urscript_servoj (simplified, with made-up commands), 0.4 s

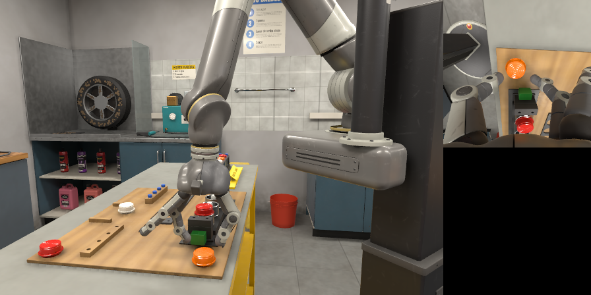R joints -61 30 14 133 -33 20 47, 176 374 72, 3 3 -100, 67 74 4, 55, tips 0 -40 176, 30 124 157, 0 38 178, -30 122 159. Torso joints 859. Base. Camera -387 689 369, 83 -54 -15, -55 -84 -1
servoj([-1.0603, 0.5287, 0.2396, 2.3209, -0.5787, 0.3503, 0.8166])
rq_move(163)
set_thumb([0.000, -0.040, 0.176])
set_index([0.030, 0.124, 0.157])
set_middle([0.000, 0.038, 0.178])
set_ring([-0.030, 0.122, 0.159])
set_torso([0.859])
set_base([0.000, 0.000, 0.0000])

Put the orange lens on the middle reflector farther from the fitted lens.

servoj([-1.0851, 0.5403, 0.2291, 2.3180, -0.5792, 0.3327, 0.8409])
set_thumb([0.000, -0.041, 0.176])
set_ring([-0.030, 0.126, 0.155])
set_base([0.000, 0.000, 0.0002])
